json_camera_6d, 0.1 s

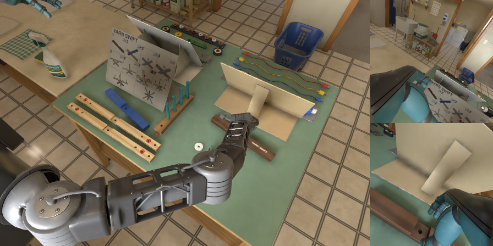R 270 38 1057, 1 57 82, 67 -61 42, 52, tips 15 14 124, 24 80 125, 6 80 125, -10 40 66. L -487 -421 848, 77 40 50, 11 69 -72, 96, tips 15 12 123, 24 -105 124, 6 -106 125, -10 -40 66. Base. Camera 1751, 0 -57 -82
{"right": {"position": [0.270, 0.038, 1.057], "rotation": [-0.739, -0.553, 0.386, 0.674, -0.610, 0.416], "gripper": 0.052, "thumb": [0.015, 0.014, 0.124], "index": [0.024, 0.080, 0.125], "middle": [0.006, 0.080, 0.125], "ring": [-0.010, 0.040, 0.066]}, "left": {"position": [-0.487, -0.421, 0.848], "rotation": [0.628, -0.608, -0.486, 0.112, 0.688, -0.717], "gripper": 0.096, "thumb": [0.015, 0.012, 0.123], "index": [0.024, -0.105, 0.124], "middle": [0.006, -0.106, 0.125], "ring": [-0.010, -0.040, 0.066]}, "base": [0.000, 0.000, 0.000]}

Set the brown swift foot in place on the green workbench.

{"right": {"position": [0.270, 0.040, 1.060], "rotation": [-0.738, -0.552, 0.387, 0.674, -0.610, 0.416], "gripper": 0.051, "thumb": [0.015, 0.013, 0.124], "index": [0.024, 0.080, 0.125], "middle": [0.006, 0.080, 0.125], "ring": [-0.010, 0.040, 0.066]}, "left": {"position": [-0.487, -0.420, 0.847], "rotation": [0.628, -0.608, -0.486, 0.112, 0.688, -0.717], "gripper": 0.096, "thumb": [0.015, 0.012, 0.123], "index": [0.023, -0.106, 0.124], "middle": [0.006, -0.106, 0.125], "ring": [-0.010, -0.040, 0.066]}, "base": [0.000, 0.000, 0.000]}
